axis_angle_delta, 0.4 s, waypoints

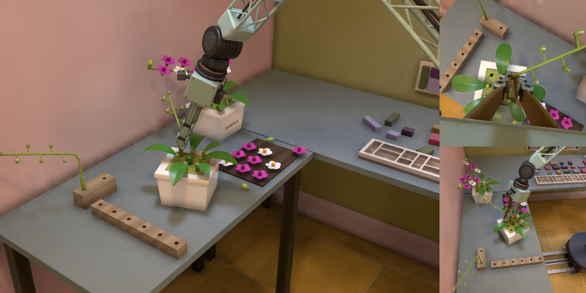R 979 13 165, 33 15 -93, 39 -92 -2, 8. Camera 65 1077 921, 51 -71 -49, -81 -59 1

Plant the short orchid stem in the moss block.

position: 0.0 0.0 -2.5; rotation: 0.21 -0.97 -0.15 0.2; gripper: 0.0
